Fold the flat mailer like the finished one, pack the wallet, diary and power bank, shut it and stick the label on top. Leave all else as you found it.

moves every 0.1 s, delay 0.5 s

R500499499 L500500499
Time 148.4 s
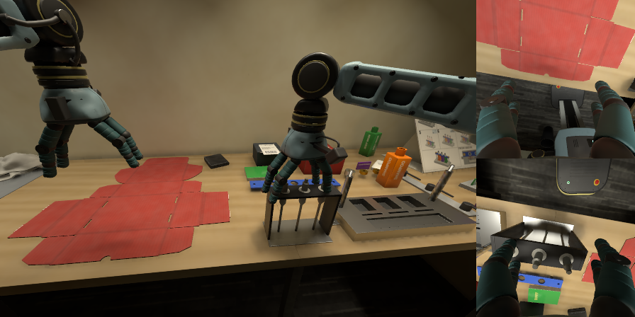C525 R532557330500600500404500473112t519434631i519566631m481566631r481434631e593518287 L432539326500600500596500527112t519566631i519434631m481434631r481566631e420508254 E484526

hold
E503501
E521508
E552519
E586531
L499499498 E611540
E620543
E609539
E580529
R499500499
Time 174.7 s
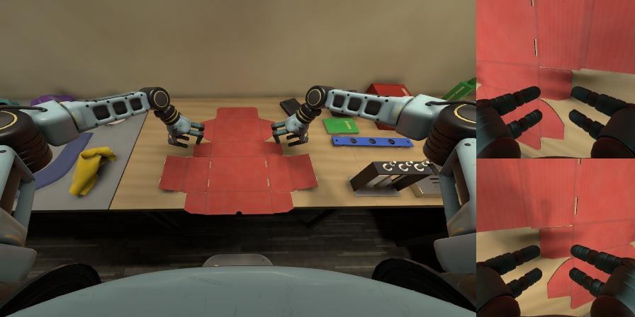C556 R543635360466594499406466499037t519474611i519526611m481526611r481473611e595555297 L456635358534594500406534499038t519527611i519474611m481474610r481526611e403557294 E499556

R500500499
hold
hold
hold
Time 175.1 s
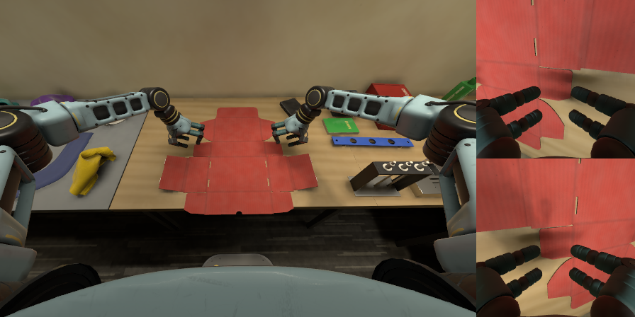C556 R543635360466594499406466499037t519474611i519526611m481526611r481473611e595555296 L456635358534594500406534499038t519527611i519474611m481474610r481526611e403557294 E499556

R499513499 L500513499
R497526499 L501526499
R497529499 L501530499
R497523499 L501523500
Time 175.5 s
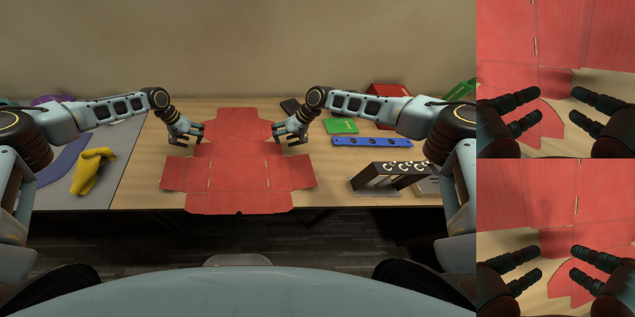C556 R543635360466594499406466499037t519474611i519526611m481526611r481473611e595555297 L456635359534594500406534499038t519527611i519474611m481474610r481526611e404557294 E499556

R497515499 L503515499e508506503
R495511498 L505511499
R492508498 L508508498
R490505499 L510504499
R491497499 L508497499
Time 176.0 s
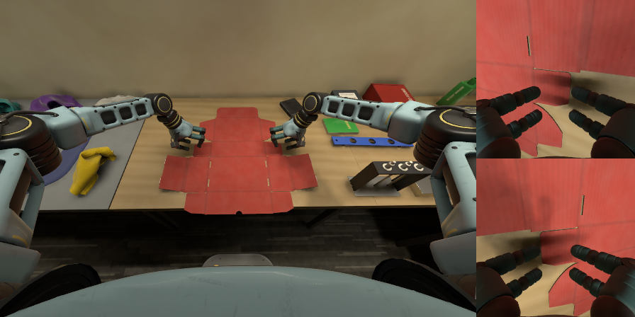C556 R542642360466594499406466499037t519474611i519526611m481526611r481473611e593559298 L457642359534594500406534499038t519527611i519474611m481474610r481526611e406561295 E499556

R494489499 L506489499
R494484499e499490502 L507483499t500499499
R493481499 L508480499t500499499i500501499m500501499
R490480498r500501499 L510480498t500496498i500505498m500505498r500494498
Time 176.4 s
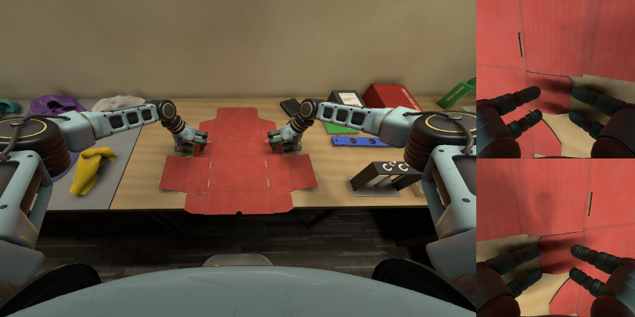C556 R541647360466594499406466499037t519474611i519526611m481526611r481473611e591562298 L458647359534594500406534499038t519527611i519474611m481474610r481526611e408563296 E499556

R488481498 L512482498
R486483498 L514483499
R485484498t500502498r500502498 L516485499
R483486498 L517486499
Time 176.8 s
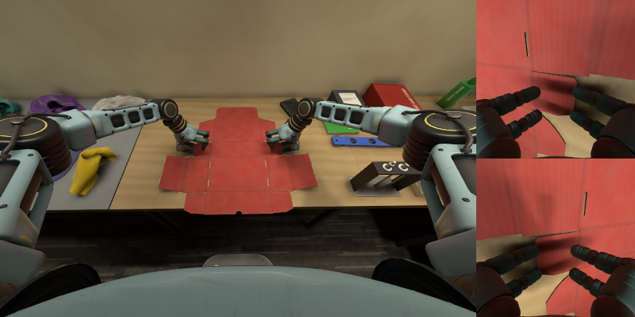C556 R539645360466594499406466499038t519472612i519526611m481526611r481472612e590560298 L459645359534594500406534498039t519528612i519474611m481474610r481528612e408562296 E499556

R481488498500500502500 L519488499500501498500t500498500
R476489498500500508500 L524489499500500492500t500498500i500499500m500499501r500497499e505500503
R471491498500500515500 L529490499500500485500t500499500m500498501r500498500e502507501
R468497498499500520500t500499502r500499502 L532497499500500480500t500501501i500498501m500497502r500500501e501515499
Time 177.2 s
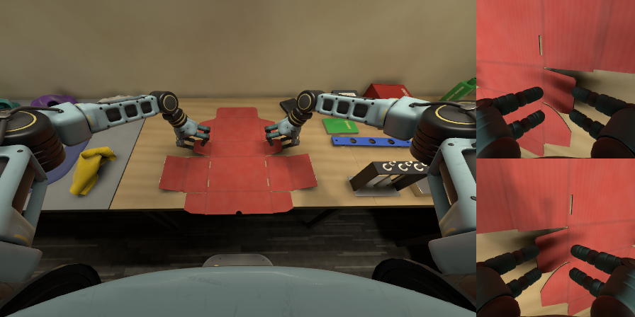C556 R537638360467594500406467499038t519473612i519526611m481526611r481473612e591556299 L462638359533594501406533499033t519527611i519478609m481478609r481527611e407559297 E499556

R468506498499500521500t500497503r500498503 L532505499500501479500i500498501
R470513498499500522500t500496504r500496504 L530512499500500478500i500498501m500498501r500503503
R472520498500500522500t500493505r500493505 L528518499500500477500i500498501r500505503
R474525499500500520500t500490506r500490506 L526523499500500480500m500499500
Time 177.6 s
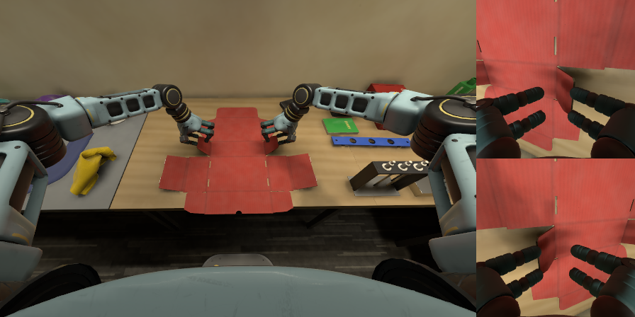C556 R532632361465594500406465498035t519475609i519526611m481526611r481475609e590554300 L467632360535594501406535499030t519524609i519478609m481479609r481524609e409557298 E499556

R474524500500501517500t500490505 L526522501501499484500t500505502i500498500m500498500r500506502
R476519498r500497501e485521501 L524519499501500490500t500503501i500498500r500505502
R480520495t500498500r500501499e482515504 L521520496r500504502
R486516496e485510503 L513516497r500502501
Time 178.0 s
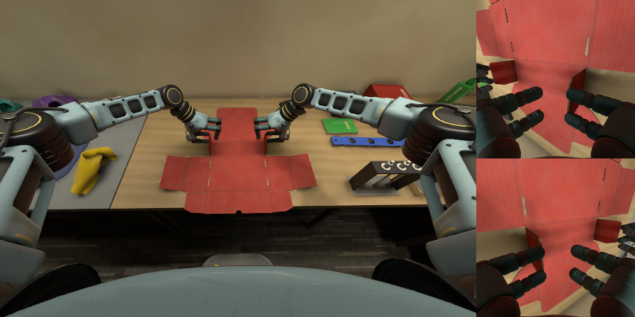C556 R521630361445584499416445498030t519480607i519526611m481527611r481480607e589560301 L478630361555584501416555499027t519519607i519476610m481476610r481519607e409562299 E499556

R493509499t500499499
Rt500499499
hold
Rt500498500
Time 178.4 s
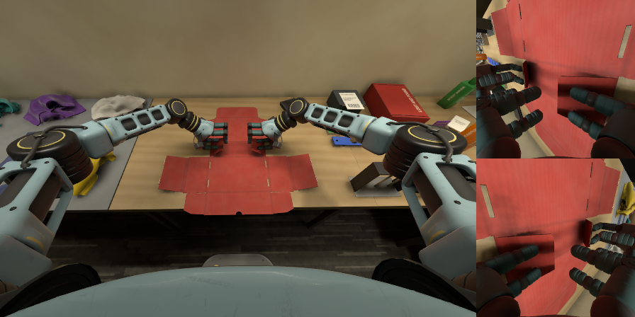C556 R512637359430572498428430499040t519471613i519527611m481527611r481472613e586570298 L487637359570572501428570499035t519525610i519474610m481475610r481526610e412571295 E499556

R501498499t500498500 L499498499
R507490499 L493489499500500501500
R514481499500500499500 L486480499500500502500
R522476499501500495500 L478476499500500505500e483480498
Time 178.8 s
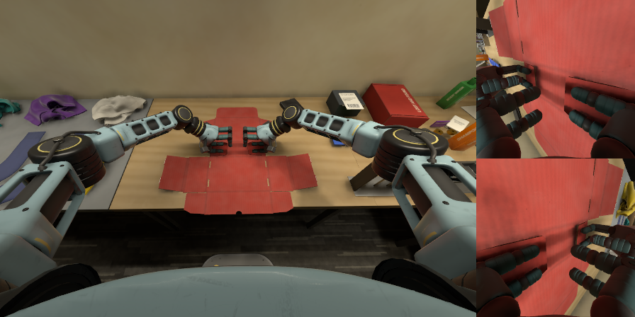C556 R508642360430571499429430499038t519473612i519527611m481527611r481473611e583572299 L490642359571570501430571499037t519526611i519474610m481474610r481527611e416575297 E499556

R526477499501500490500 L474478498500500510500e485475500
R527482499500499485500t500499500 L473482498500500515500e490472503
R526486499500499483500 L474486498499500517500e495473504
R529491500500500487500t500500499 L471491499499500514500r500501500
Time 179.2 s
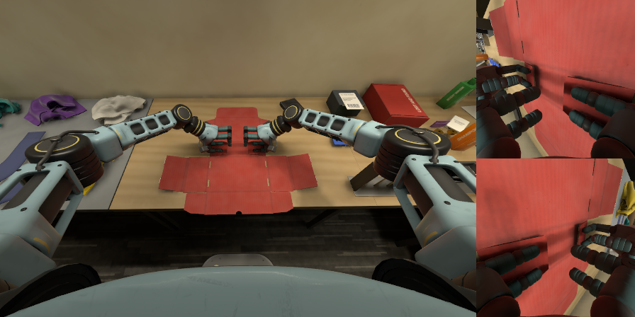C556 R510640360430571499429430499037t519473611i519527611m481527611r481473611e584572299 L489640359571571501429571499037t519526611i519474610m481474610r481527611e415574296 E499556

R532493496500500492500e513486494 L468494495r500500501
R528492478500500495500e525484486 L473492477500500504500r500499500
R520489457500500496500e535481478 L481489456500500504500r500499500
R516494440500500495500e538481474 L486493440500500505500r500500499
